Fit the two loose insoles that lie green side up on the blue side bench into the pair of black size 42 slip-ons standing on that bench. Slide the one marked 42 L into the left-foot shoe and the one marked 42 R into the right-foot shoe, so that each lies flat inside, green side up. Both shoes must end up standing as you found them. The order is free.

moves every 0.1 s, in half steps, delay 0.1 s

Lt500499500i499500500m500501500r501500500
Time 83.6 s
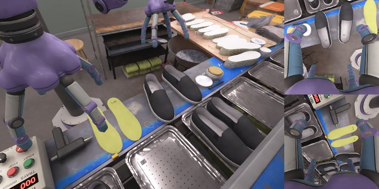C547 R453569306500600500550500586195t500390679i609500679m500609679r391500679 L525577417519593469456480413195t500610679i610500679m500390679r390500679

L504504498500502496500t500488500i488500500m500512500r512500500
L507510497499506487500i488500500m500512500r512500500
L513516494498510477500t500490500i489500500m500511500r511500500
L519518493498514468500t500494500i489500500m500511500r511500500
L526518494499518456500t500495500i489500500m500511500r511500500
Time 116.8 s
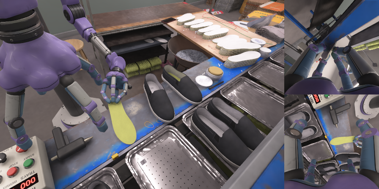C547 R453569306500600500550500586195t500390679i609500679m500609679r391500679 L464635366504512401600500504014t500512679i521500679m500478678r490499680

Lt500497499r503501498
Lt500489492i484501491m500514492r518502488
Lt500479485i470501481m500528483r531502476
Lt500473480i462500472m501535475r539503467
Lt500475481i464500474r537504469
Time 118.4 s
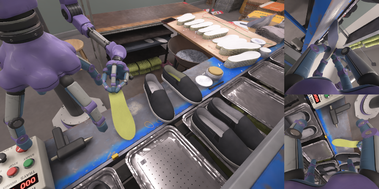C547 R453569306500600500550500586195t500390679i609500679m500609679r391500679 L468613369505513401600500505004t500507677i517500677m499484675r494496678

L532400531499508494500
L543410544500512491500
L550418554503516488500
L558428561503520483500
L560438567504522480500
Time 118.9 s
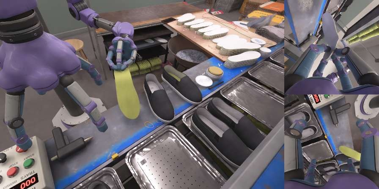C547 R453569306500600500550500586195t500390679i609500679m500609679r391500679 L478588380496516401599492494004t500507677i517501677m499484675r494496678

L565450573506524480500
L566460575507524477500
L565470573507526477500
L564478569507528477500
L560488567507528477500
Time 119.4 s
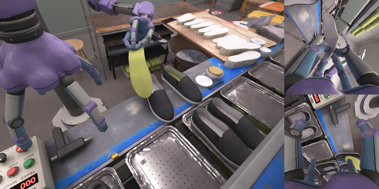C547 R453568306500600500550500586195t500390679i609500679m500609679r391500679 L493577398479524405593475473004t500507677i517501677m499484675r494496678

L557498564507528477500
L555506560507526477500
L551512558509526476500
L548514555509528476500
L546516551507526477500
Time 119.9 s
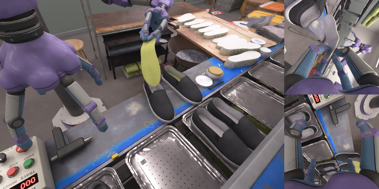C547 R453569306500600500550500586195t500390679i609500679m500609679r391500679 L509577418462538416574458448004t500507677i517501677m499484675r494496678

L537514540507522481500
L524510528505516487500
L512506512504508494500
L504506503
hold
